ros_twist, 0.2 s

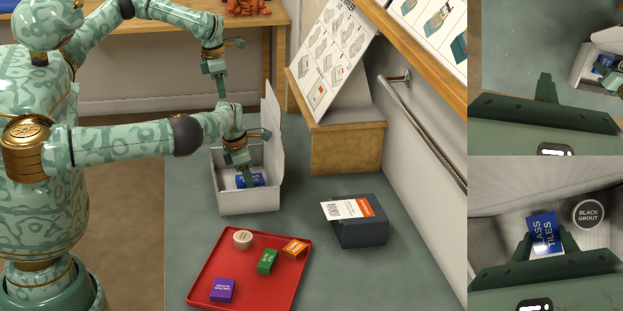R 592 47 20, 26 2 -97, -2 -100 -2, 51. L 555 279 183, 15 -1 -99, -1 -100 1, 0. Base. Camera 350 -1391 933, 12 86 -50, 99 -15 -3

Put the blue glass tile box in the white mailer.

right_twist: {linear: {x: 0.000, y: 0.000, z: 0.000}, angular: {x: 0.00, y: 0.00, z: 0.00}}
right_gripper: {position: 0.062}
left_twist: {linear: {x: 0.000, y: 0.000, z: 0.000}, angular: {x: 0.00, y: 0.00, z: 0.00}}
left_gripper: {position: 0.000}
cmd_vel: {linear: {x: 0.000, y: 0.000}, angular: {z: 0.00}}
